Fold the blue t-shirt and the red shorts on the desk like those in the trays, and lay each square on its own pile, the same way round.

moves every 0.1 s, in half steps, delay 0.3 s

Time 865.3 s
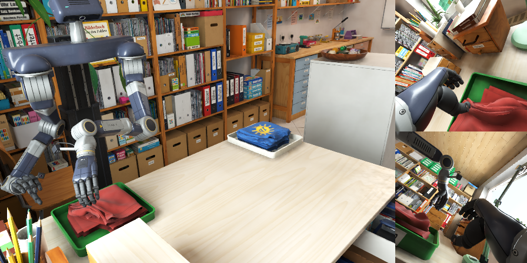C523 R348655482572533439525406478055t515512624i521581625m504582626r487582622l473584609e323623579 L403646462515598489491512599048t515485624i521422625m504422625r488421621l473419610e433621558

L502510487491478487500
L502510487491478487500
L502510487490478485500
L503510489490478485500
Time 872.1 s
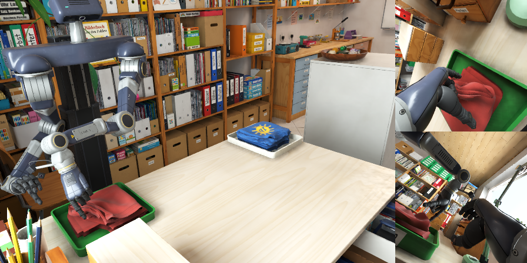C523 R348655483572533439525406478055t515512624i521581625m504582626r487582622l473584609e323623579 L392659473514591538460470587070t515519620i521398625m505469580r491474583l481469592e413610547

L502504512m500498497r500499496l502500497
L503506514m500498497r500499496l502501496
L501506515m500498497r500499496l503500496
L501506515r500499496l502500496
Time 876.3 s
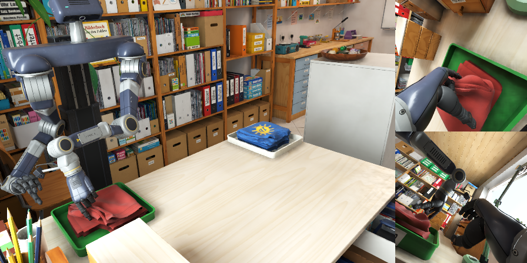C523 R348654483572533439525406478055t515512624i521581625m504582626r487582622l473584609e323623579 L393664478514591538460470587071t515519620i520401626m505464572r491467567l481466562e415615551

Li503495499
hold
Li504494498
Li501496499
Li500498499
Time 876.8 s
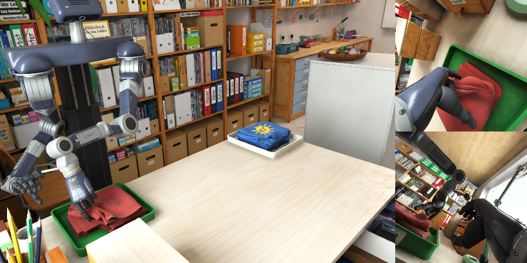C523 R348654483572533439525406478055t515512624i521581625m504582626r487582622l473584609e323623579 L393665477514591538460470587072t515519620i520400626m505464572r491467567l481466562e415615550

hold
L502504504
L501504502
L500504500i501501501
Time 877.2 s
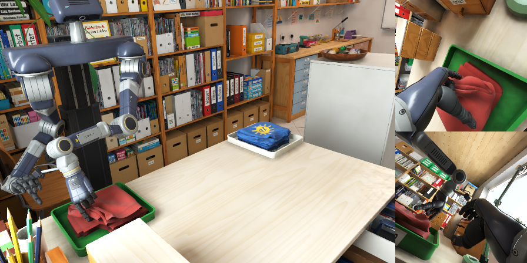C523 R348654483572533439525406478055t515512624i521581625m504582626r487582622l473584609e323623579 L393665477514592538460471587072t515519620i521399626m505464572r491467567l481466562e415615550

L501506497i501504501
L501506497
L499506498i503497499
L498508496i504496500
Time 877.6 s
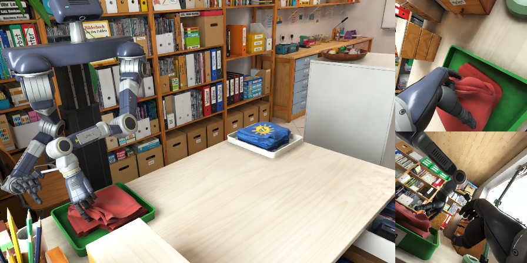C523 R348654483572533439525406478055t515512624i521581625m504582626r487582622l473584609e323623579 L393665476514592538460471587071t515519620i520401626m505464572r491467567l481466562e414614550

L498508496i505495499
L499508498i506492498
L500508496i508487497
hold
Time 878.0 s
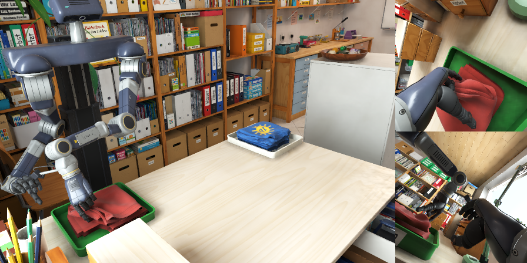C523 R348654483572533439525406478055t515512624i521581625m504582626r487582622l473584609e323623579 L393665474515592537460471587069t515519620i520406627m505464572r491467567l481466562e413612548

L500510500i506487497
L501510502i503487496
Li501486496
Li499488496
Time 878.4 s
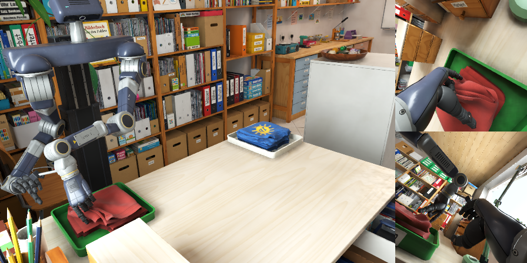C523 R348654483572533439525406478055t515512624i521581625m504582626r487582622l473584609e323623578 L393665472515592537460471587069t515519620i523404627m505464572r491467567l481466562e412611547

Li497489496
Li497487495
Li499487495
Li502492497
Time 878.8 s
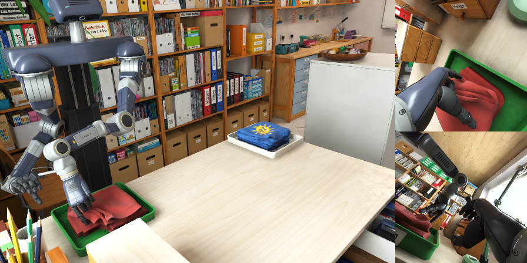C523 R348654483572533439525406478055t515512624i521581625m504582626r487582622l473584609e323623578 L393665472514592537460471587071t515519620i521401626m505464572r491467567l481466562e412611547

Li505498500
Li507504502
Li507506502
Li505506502
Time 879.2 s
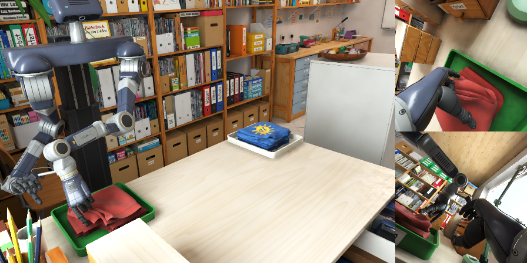C523 R348654483572533439525406478055t515512624i521581625m504582626r487582622l473584609e323623579 L392665472514592537461471587075t515519620i518394624m505464572r491467567l481466562e412611547

Li502503501
Li501503501
hold
Li501502500
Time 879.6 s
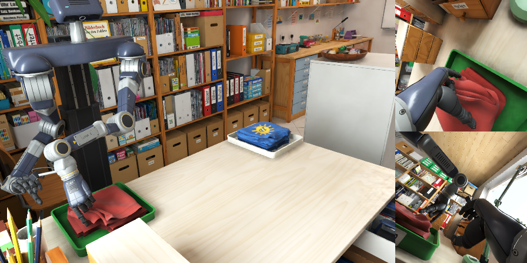C523 R348654483572533439525406478055t515512624i521581625m504582626r487582622l473584609e323623578 L393665471515592536460472587073t515519620i522397625m505464572r491467567l481466562e412611547

Li501501500
hold
Li502505502
L501506511i503506502
Li504506502
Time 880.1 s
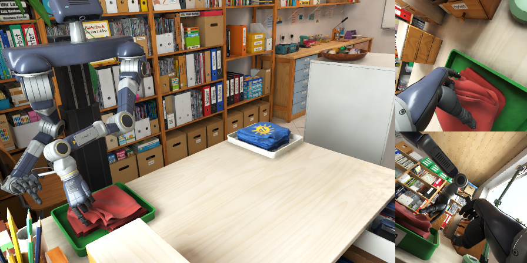C523 R348654483572533439525406478055t515512624i521581625m504582626r487582622l473584609e323623579 L393665471515592536460472587073t515519620i520397625m505464572r491467567l481466562e412611547

L500504509i502502501
L499504507i501501500
L498504505i500501500
L499504503i501500500
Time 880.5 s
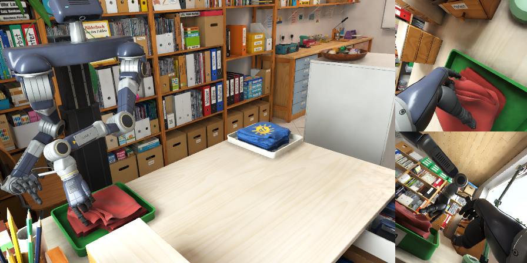C523 R348654483572533439525406478055t515512624i521581625m504582626r487582622l473584609e323623579 L393665471515592537460472587073t515519620i521398625m505464572r491467567l481466562e412611547

L497502499
L498502496i503502501
L498502496i502499500
L499502498i502497499
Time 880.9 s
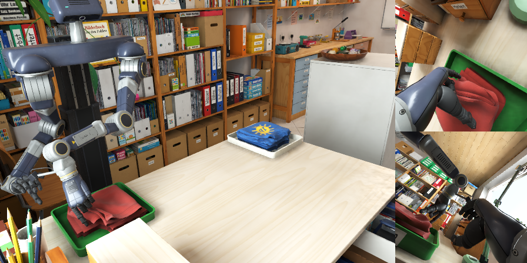C523 R348654483572533439525406478055t515512624i521581625m504582626r487582622l473584609e323623579 L393665471514592537460471587072t515519620i520399625m505464572r491467567l481466562e412610546

Li502494498
Li502495498
Li502494498
Li503497500
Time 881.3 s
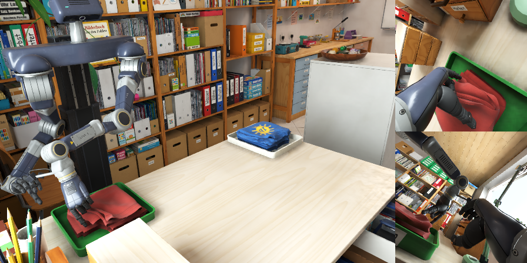C523 R348654483572533439525406478055t515512624i521581625m504582626r487582622l473584609e323623579 L392665469514591538460470587071t515519620i520402626m505464572r491467567l481466562e410607545

Li503502501
Li502505502
L501504506i501499500
Li500497499
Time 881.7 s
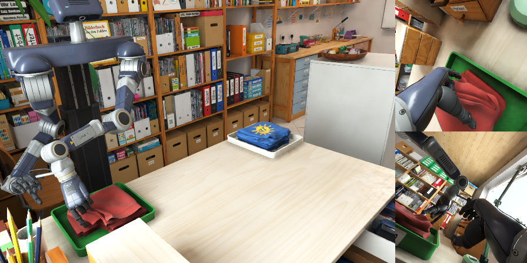C523 R348654483572533439525406478055t515512624i521581625m504582626r487582622l473584609e323623579 L392664469514591538460470587072t515519620i521400626m505464572r491467567l481466562e410607545

hold
L501498506
L500490504i501495499
L500484504
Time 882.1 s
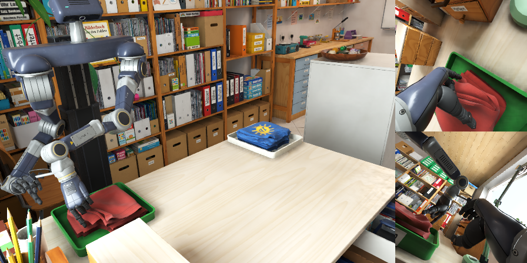C523 R348654483572533439525406478055t515512624i521581625m504582626r487582622l473584609e323623579 L392665469514592538460471587071t515519620i521401626m505464572r491467567l481466562e410607545

L500480504i500497499
L502482504497500499500
L502484504496498497500
L503488505494496497500
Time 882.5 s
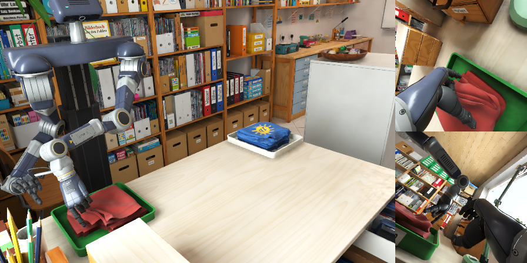C523 R348655482572533439525406478055t515512624i521581625m504582626r487582622l473584609e323623579 L392662468514591538460470587073t515519620i521398625m505464572r491467567l481466562e410607544

L502490504491494496500
L503492505489494492500
L503494505486492491500
L503496505487492493500
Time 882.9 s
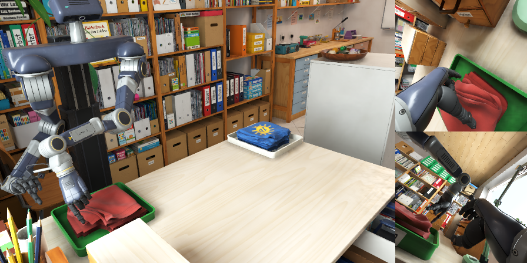C523 R348654483572533439525406478055t515512624i521581625m504582626r487582622l473584609e323623579 L392659468515592535458474587073t515519620i521398625m505464572r491467567l481466562e410607544

L502498504490494494500
L500500504493496495500
hold
hold
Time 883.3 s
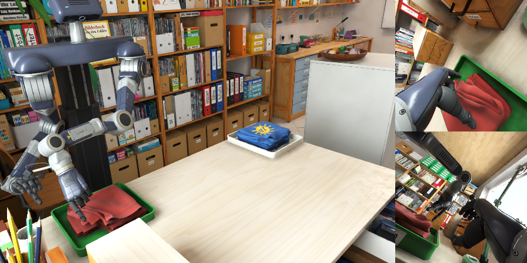C523 R348654483572533439525406478055t515512624i521581625m504582626r487582622l473584609e323623579 L393658467518594527452484586073t515519620i521398625m505464572r491467567l481466562e411609546

hold
hold
hold
L503500505
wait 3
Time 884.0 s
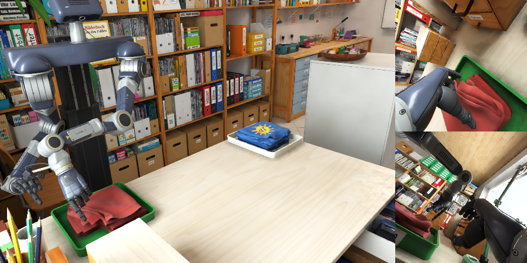C523 R348654483572533439525406478055t515512624i521581625m504582626r487582622l473584609e323623579 L393658467519595526451487586073t515519620i521398625m505464572r491467567l481466562e411609546

L500490504498504501500t500489504i500505500m500494523r499495524l501501516
L503478505497510504500t500482504m499455551r497454554l497483541
L506464506496514505500i500505500m499441547r496438548l492448543
L508456507494518506500t500496501m499451524r498446523l492438523
L511454508492522506500t500498500i500502500m500480503r500481502l495462504
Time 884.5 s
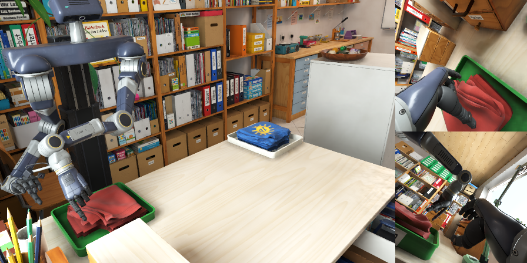C523 R348655482572533439525406478055t515512624i521581625m504582626r487582622l473584609e323623579 L393657467519595525452487587070t515517621i521400626m505464578r491468573l481467567e412610546

L513458507493522508500i500502500m500495500r500494500l499485496
L513466507496522509500m500498500l500495498
L514470509498524508500
L515474510498524508500
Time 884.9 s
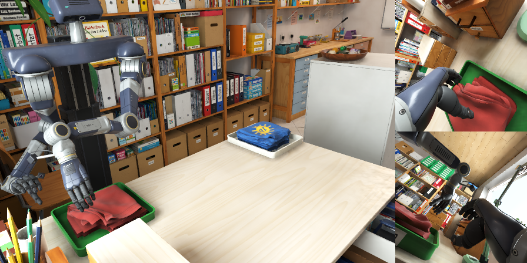C523 R348655483572533439525406478055t515512624i521581625m504582626r487582622l473584609e323623579 L394650467518596519462489592082t515504625i521404626m504408626r487408622l473412609e418613549

L516474509498524510500
L519476510500524509500
L520478512500524509500
L521480514500524509500e536496503
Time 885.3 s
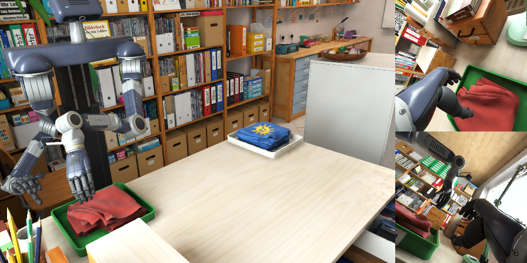C523 R348655483572533439525406478055t515512624i521581625m504582626r487582622l473584609e323623579 L398641468514598513482490598080t515501625i521406625m504406625r487406622l473405607e424616551

L521482514500524509500e536496503
L524486515500524509500
L525488516500524509500
L525490516502522508500
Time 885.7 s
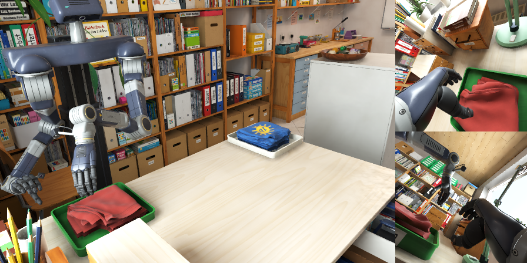C523 R348654483572533439525406478055t515512624i521581625m504582626r487582622l473584609e323623579 L402636470509599510501490599080t515501625i521406625m504406625r487406622l473405607e430618554

L524494515501520506500
L520498512500516504500
L512500510502512504500
L506500506
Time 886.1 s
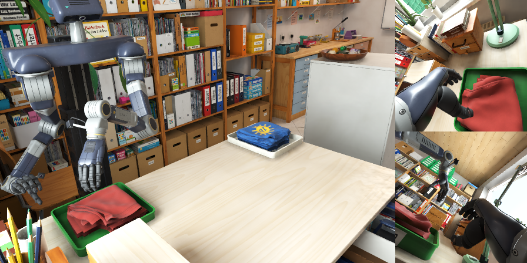C523 R348654483572533439525406478055t515512624i521581625m504582626r487582622l473584609e323623579 L407633473505599510519490598080t515501625i521406625m504406625r487406622l473405607e435619556

L503500505500502500500
hold
hold
L497502504
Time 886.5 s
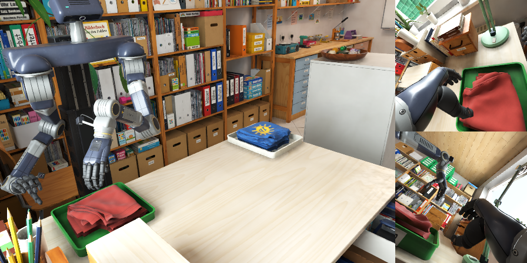C523 R348654483572533439525406478055t515512624i521581625m504582626r487582622l473584609e323623579 L410633474503599510528490595080t515501625i521406625m504406625r487406622l473405607e437619557

hold
L497502504
L497502504
hold
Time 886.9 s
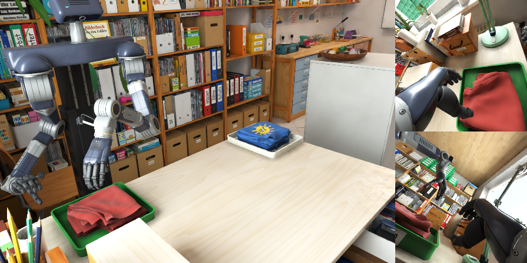C523 R348654483572533439525406478055t515512624i521581625m504582626r487582622l473584609e323623579 L410633474503600510528490595080t515501625i521406625m504406625r487406622l473405607e437620558

L497502504
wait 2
R499498503 L504496512
R499492503 L510492522498498501500
R498484505501500502500e492496502 L517486532496496502500
R499480507e483488507 L522482541496496500500
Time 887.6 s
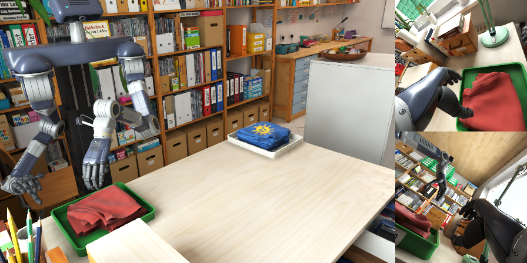C523 R348654483572533439525406478055t515512624i521581625m504582626r487582622l473584609e323623579 L410633474503599510528490595080t515501625i521406625m504406625r487406622l473405607e437620558

R499476507501500502500e477484508 L526478549496496500500
R499474507501500502500e481486508 L528476553494494501500
R498474505501500502500e486488508 L533478553494494501500
R498474505501500502500e485488506 L533482553496494500500
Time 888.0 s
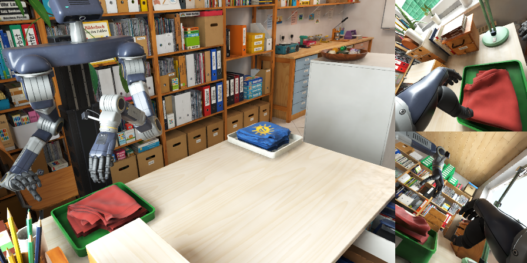C523 R348650483571535439526406477055t515512624i521581625m504582626r487582622l473584609e321621581 L414630481502600507526493596080t515501625i521406625m504406625r487406622l473405607e439622561

R499474507501500502500e482486505 L533484553496494502500
R499476507501500502500e483486502 L533488553496494502500
R498476505501500502500e489492501 L534492555496494500500
R498476505e494496501 L534494555494492501500
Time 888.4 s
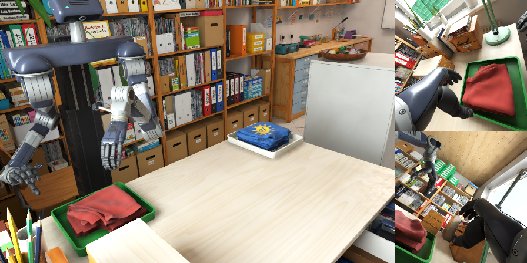C523 R348644484571537439528407476055t515512624i521581625m504582626r487582622l472584609e317616584 L421625491500600502521498598080t515501625i521406625m504406625r487406622l473405607e441627569

R498476505501500502500e489494501 L536494554494492501500
R498478505e484490500 L535496552496494500500
R498478505e487492498 L535496552496494500500
R498478505500500500500e492496498 L536496554496492500500
